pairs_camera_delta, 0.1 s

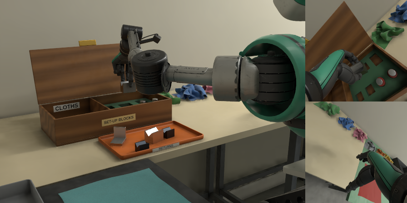R 568 -85 1376, 2 96 27, -50 -23 84, 96, tips 15 -12 123, 21 106 124, 4 106 125, -13 107 122, -28 104 102. L -93 -73 1314, 2 96 27, 39 24 -89, 32, tips 14 -23 124, 23 -69 125, 6 -70 125, -10 -43 56, -22 -41 51. Base. Camera 434, -1 -96 -27

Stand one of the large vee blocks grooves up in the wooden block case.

R: position x=+1 y=+0 z=+0 | L: position x=-8 y=+1 z=+13 rotation rx=+0.4 ry=-5.8 rz=-1.6 grip=-15 thumb thumb_x=+4 thumb_y=-37 thumb_z=-15 index index_x=-2 index_y=+19 index_z=-6 middle middle_x=+0 middle_y=+17 middle_z=-7 ring ring_x=+0 ring_y=+1 ring_z=+0 little little_x=+0 little_y=+0 little_z=+0 | base forward=+0 left=+0 turn_left=+0.0
